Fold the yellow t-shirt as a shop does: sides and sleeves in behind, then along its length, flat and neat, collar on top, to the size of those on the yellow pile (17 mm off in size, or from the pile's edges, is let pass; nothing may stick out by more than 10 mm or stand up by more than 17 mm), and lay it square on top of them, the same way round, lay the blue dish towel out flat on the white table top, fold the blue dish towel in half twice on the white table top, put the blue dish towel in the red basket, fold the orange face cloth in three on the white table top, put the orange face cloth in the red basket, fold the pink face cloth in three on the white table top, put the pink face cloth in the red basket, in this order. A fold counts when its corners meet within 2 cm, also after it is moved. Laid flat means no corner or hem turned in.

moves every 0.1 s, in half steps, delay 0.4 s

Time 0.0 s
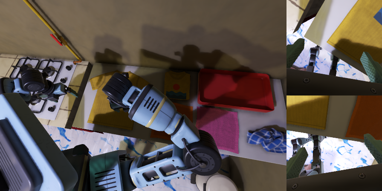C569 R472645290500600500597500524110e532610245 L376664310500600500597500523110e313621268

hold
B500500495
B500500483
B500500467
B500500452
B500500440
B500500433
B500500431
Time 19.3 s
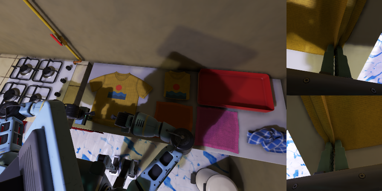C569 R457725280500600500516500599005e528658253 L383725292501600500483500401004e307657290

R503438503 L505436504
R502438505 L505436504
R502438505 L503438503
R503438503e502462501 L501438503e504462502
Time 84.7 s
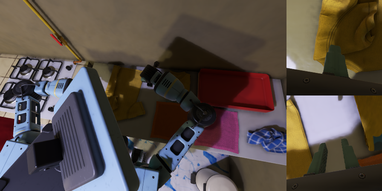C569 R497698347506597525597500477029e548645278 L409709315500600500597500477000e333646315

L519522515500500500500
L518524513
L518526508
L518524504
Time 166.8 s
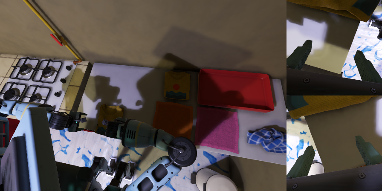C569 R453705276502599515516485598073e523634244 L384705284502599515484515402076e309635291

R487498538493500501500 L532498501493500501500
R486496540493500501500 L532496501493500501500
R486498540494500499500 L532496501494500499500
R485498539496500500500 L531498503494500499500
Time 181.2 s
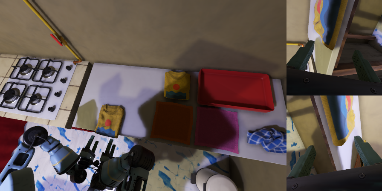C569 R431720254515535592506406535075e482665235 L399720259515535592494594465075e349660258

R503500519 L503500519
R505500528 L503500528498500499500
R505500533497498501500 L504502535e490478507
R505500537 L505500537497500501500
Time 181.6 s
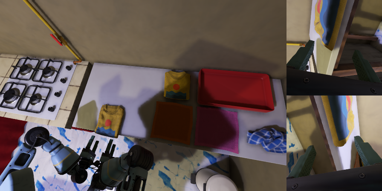C569 R430721254516534593505406534075e481665235 L399721259515534593494594466075e349660258

R508500536 L506500536
R505502528498500499500 L505500528
R504502520 L502500521
R502500510
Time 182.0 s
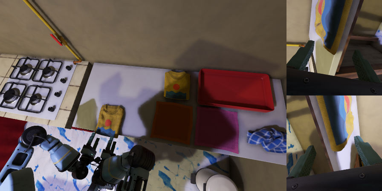C569 R431721259515534593506406534075e483663235 L399721264515535593495594466075e347657259

L501500503
hold
hold
R500500500500500500495 L500500500500500500495
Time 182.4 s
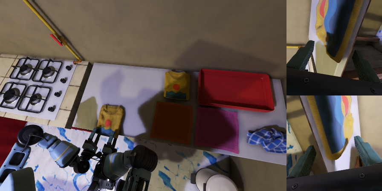C569 R432721266515536592505407535075e486661235 L400721271515536592494593465075e345655259

hold
R500500500500500500495 L500500500500500500495
hold
R500500500500500500495 L500500500500500500495
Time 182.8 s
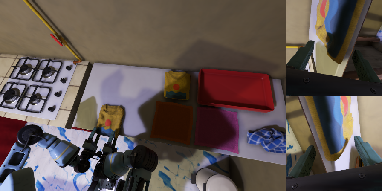C569 R432721266515536592505407535075e486660235 L401721271515536592494593465075e345655259

hold
R500500500500500500495 L498500499500500500495
hold
R498500499500500500495 L500500500500500500495
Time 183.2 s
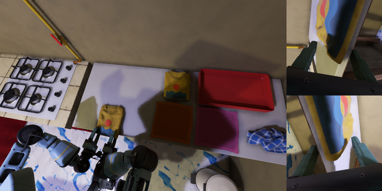C569 R432721266515536592505407535061e486660235 L401721271515536592494593465060e345655259

hold
R500500500500500500495 L501500498500500500495
hold
R500500500500500500495 L500502500498500499495
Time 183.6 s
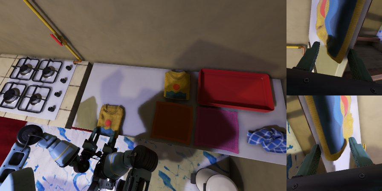C569 R432721266515536592505407535051e486660235 L400721271515536592494593465050e345655259

hold
R500500500500500500495 L500500500500500500495
hold
R500500500500500500495 L500500500500500500495
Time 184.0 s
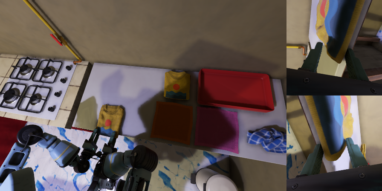C569 R432721266515536592505407535041e486660235 L401721271515536592494593465040e345655259

hold
R500500500500500500495 L500500500500500500495
hold
R500500500500500500495 L500500500500500500495
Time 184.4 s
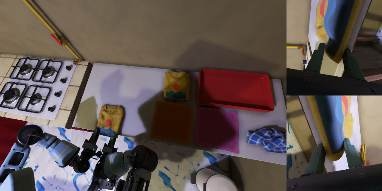C569 R432721266515536592505407535031e486660235 L401721271515536592495593464030e345655259

hold
R500500500500500500495 L500500500500500500495
hold
R500500500500500500495 L500500500500500500495
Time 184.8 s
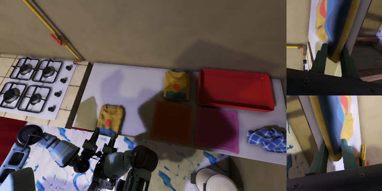C569 R432721266515536592505407535021e486660235 L400721271515536592495593464020e345655259

hold
R500500500500500500497 L500500500500500500497
hold
R500500500500500500497 L500500500500500500497
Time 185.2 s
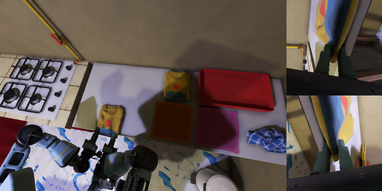C569 R432721266515536592505407535011e486660235 L400721271515536592495593464011e345655259

hold
hold
hold
hold
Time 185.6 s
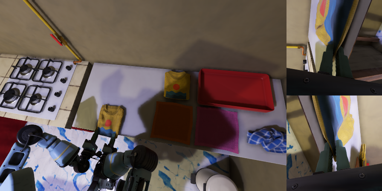C569 R432721266515536592505407535009e486660235 L400721271515536592495593464008e345655259

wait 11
R500490500 L500490500
R501476503497500501500 L501476503
R500464504 L500464504497500501500e494466504
R500458504497500501500 L500458504
R502454505497500501500 L501454507497500501500
R504456506496500500500e511462500 L500454509496500500500
R500454509 L500452509496500500500
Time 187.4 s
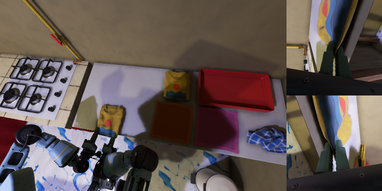C569 R432718266515536592506407536007e487659235 L401719271515536592495593464006e344653260

R500454509497500501500 L501454507497500501500
R502454510496502500500 L503454508497500501500e489458500
R502454510 L502454510497500501500
R502454510497500501500 L501454512497500501500
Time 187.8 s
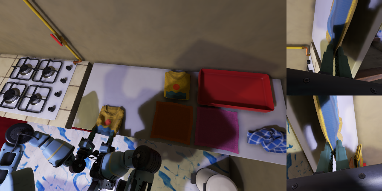C569 R433710267514538591506408538007e490652235 L401710273515538591494592462006e341645261

R502454510496500500500 L500456511496500500500
R501454512496500500500e516460494 L501454512496500500500
R503454512e514458493 L503454512497500501500
R502456514497500501500 L502454514497500501500
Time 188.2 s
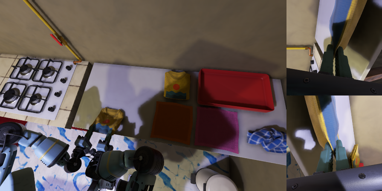C569 R433699269515541590507409540007e492644235 L401699275515541590493591459006e338636261

R502456514496500500500 L502456514496500500500
R502456514 L502456514
R504456515497500501500 L502456514497500501500e484466491
R502456516497500501500 L502456516497500501500e485464489
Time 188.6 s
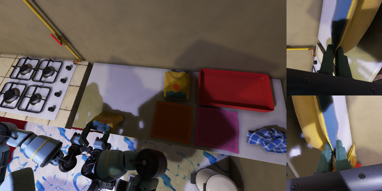C569 R433689272514544589507410543007e496637233 L401689277515544589493590457006e334629260

R503454517496500500500 L503454517497500501500e485468489
R503456517 L502456516496500500500e481472489
R503456517497500501500 L502456516e483472488
R502458516 L503456517497500501500
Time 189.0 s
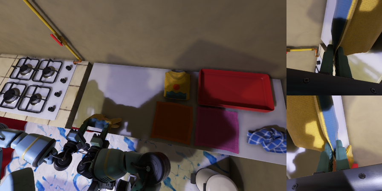C569 R434680275514546588508411545007e499630231 L402680280514546588492589455006e329622258

R502458516497500501500 L503458517497498501500
R503466512 L503466512
R502476510498500499500 L500476509498500499500
R500490504
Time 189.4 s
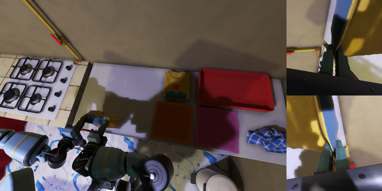C569 R434670278514548586508412548007e501624229 L402670283515548586492588452006e326615255

R499496502 L499498502
hold
L500500500
hold
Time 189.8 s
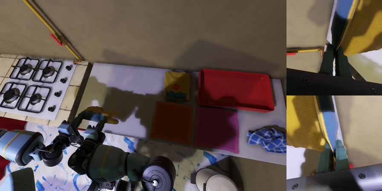C569 R435663281514550586508413549007e502621227 L403663286514550586492587451006e324612254

hold
hold
hold
hold
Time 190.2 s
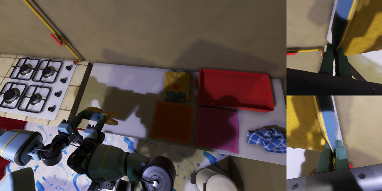C569 R435662281514550586508413549007e502620227 L403662286514550585492587451006e323611254

hold
hold
hold
hold
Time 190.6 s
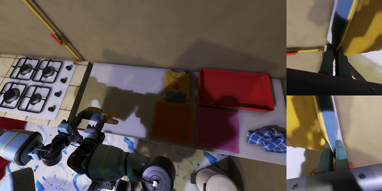C569 R435662281514550586508413549007e502620227 L403662286514550585492587451006e323611254

hold
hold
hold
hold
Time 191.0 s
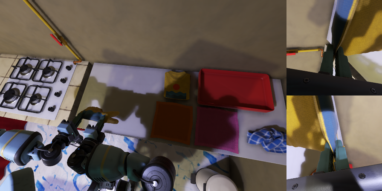C569 R435662281514550586508413549007e502620227 L403662286514550585492587451006e323611254

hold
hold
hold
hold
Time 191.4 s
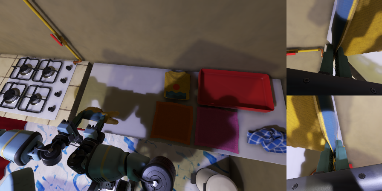C569 R435662281514550586508413549007e502620227 L403662286514550585492587451006e323611254

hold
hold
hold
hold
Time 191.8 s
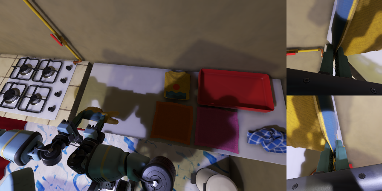C569 R435662281514550586508413549007e502620227 L403662286514550585492587451006e323611254

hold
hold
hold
B502498500
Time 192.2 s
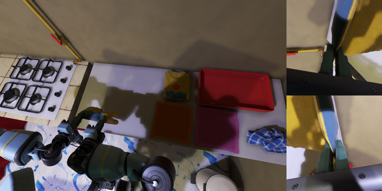C569 R435662281514550586508413549007e502620227 L403662286514550585492587451006e323611254

B503494500
B505490500
B506487500
B508485500
B509482500
B511479500
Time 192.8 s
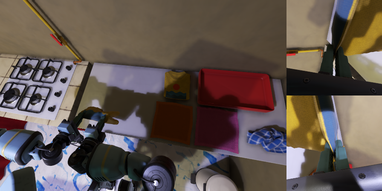C569 R436662282514550586508413549007e503620227 L404662287514550585492587451006e325611254

B512476500
B513473500
B514471500
B516469500
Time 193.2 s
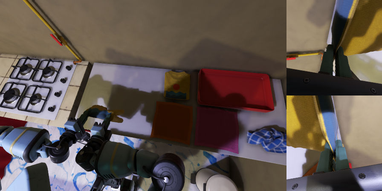C569 R444662284514550586508413549007e510620230 L412662289514550585492587451006e331611256

B517467500
B517465500
B518464500
B519463500
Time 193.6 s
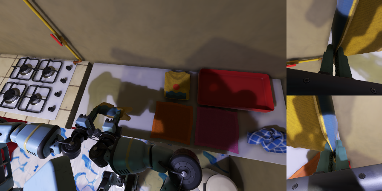C569 R455662288514550586508413549007e522620233 L423662293514550585492587451006e343611260

B519461500
B519461500
B520460500
B520460500
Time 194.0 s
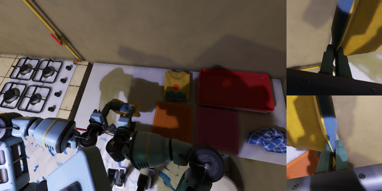C569 R473662293514550586508413549007e538620238 L441662298514550586492587451006e359611265

B520460500
B519461500
B519462500
B519463500
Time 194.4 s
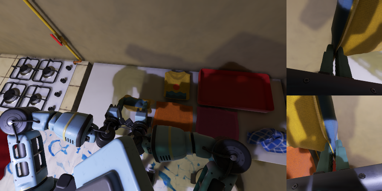C569 R489662298514550586508413549007e556620244 L457662303514550585492587451006e377611271

B518464500
B517465500
B517466500
B516468500
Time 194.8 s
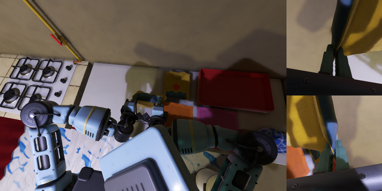C569 R509662304514550586508413549007e574620249 L477662310514550585492587451006e395611276

B515471500
B513473500
B512475500
B511478500
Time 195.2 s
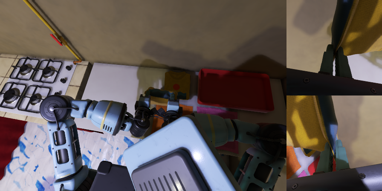C569 R523662309514550586508413549007e590620255 L491662314514550585492587451006e412611281

B509481500
B508484500
B507487500
B505491500
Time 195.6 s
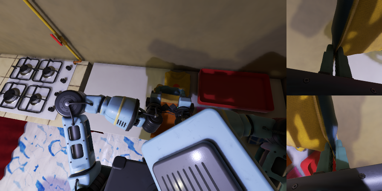C569 R537662313514550586508413549007e603620259 L505662318514550585492587451006e425611285

B503494500
B501497500
hold
hold
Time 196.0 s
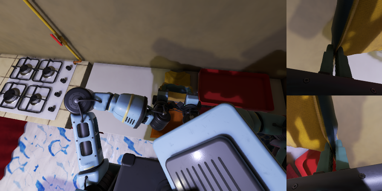C569 R544662316514550586508413549007e611620261 L512662321514550585492587451006e432611288

hold
hold
hold
hold
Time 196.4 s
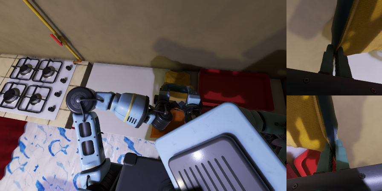C569 R545662316514550586508413549007e613620261 L514662321514550585492587451006e434611288

hold
hold
hold
hold
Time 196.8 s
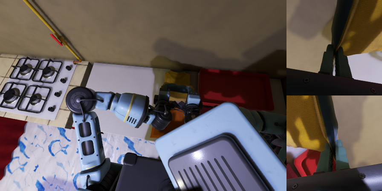C569 R545662316514550586508413549007e613620261 L513662321514550585492587451006e434611288

hold
R503500512 L503500512
R506498527 L506498525
R509498539 L509498539
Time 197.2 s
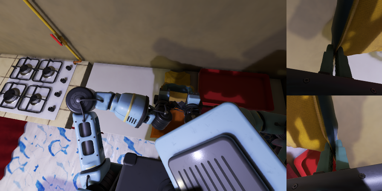C569 R545662316514550586508413549007e613620261 L513662321514550585492587451006e434611288

R512498547 L509498548
R512498551 L510498551
R511498553 L512498551e508500501
R511498553 L512496551e510502502
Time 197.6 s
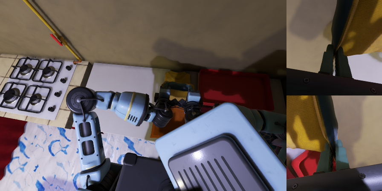C569 R546662320514550586508413549007e613621261 L514662324514550585492587451006e434612288

R512498551 L510496551e509508504
R512498551 L510498551e511510505
R509498552498500499500 L510500551e514506504
R509500552 L509500552
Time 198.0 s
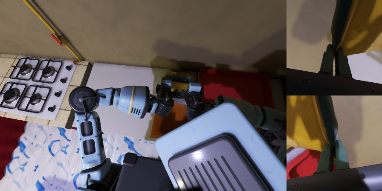C569 R548662329514550586508413549007e613622262 L516662334514550585492586450006e435613289

R509500552 L509500552499500502500
R509502552e488504508 L509500552
R510502551497500501500e486498507 L510500551498500499500
R507502552 L507502552
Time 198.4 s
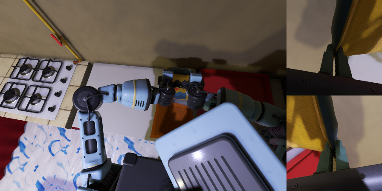C569 R551661341514550585508414550007e612623263 L519661345514550585492586450006e437615290

R507504552 L507504552498500499500
R507504552498500499500 L507506552497500501500
R508508550497500501500 L508508550
R507518547497500501500 L508514545497500501500
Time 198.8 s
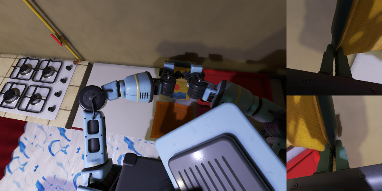C569 R553662353514552585508414551007e609624264 L521662358513551585492586449006e441617291

R506524540497500501500 L506524540
R504526526 L506526527498500499500
R501522512498500499500 L501524513498500499500
R501514503498500499500 L501512503
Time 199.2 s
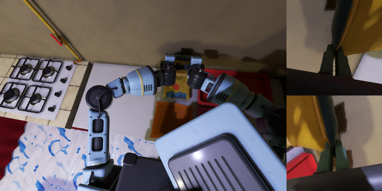C569 R555663365514553584509415552007e605627267 L523663369513553584492585448006e446621293

hold
hold
hold
hold
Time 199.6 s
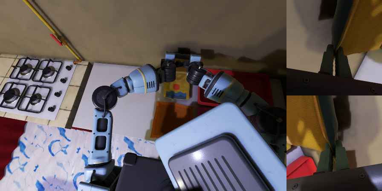C569 R556668370514554583509416554007e601630269 L524668374513554583492584446006e449625294

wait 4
R500508500 L498508499
R499516497 L499516497e498502499
R499524493e505504498 L499524493e499500502
R499526488 L499526488e497504501
R498524484 L497526483e492508503
R496526479 L496526480
